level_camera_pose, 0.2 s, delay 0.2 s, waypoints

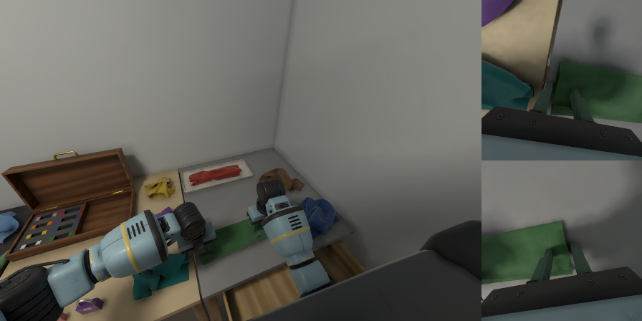R 72 623 401, -11 99 4, 91 8 40, 36. L -133 623 312, 3 99 12, 92 -7 38, 36. Base. Head -17 37. Camera 1458, 0 60 80, 100 0 0
R518656350489599504591508540036 L467656328503599512592493538036 B500500500 E500500

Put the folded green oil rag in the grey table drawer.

R518656350488599504591509540033 L467656328504599511592492538033
